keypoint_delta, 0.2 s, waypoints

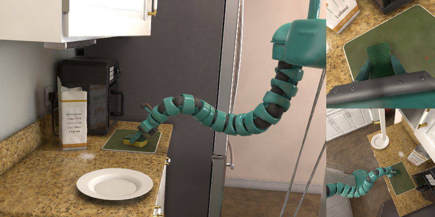R -102 514 1631, -60 76 26, 39 0 92, 52. Camera 545, 1 22 98, 100 -5 0

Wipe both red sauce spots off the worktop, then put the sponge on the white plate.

R498506493501500504498500496
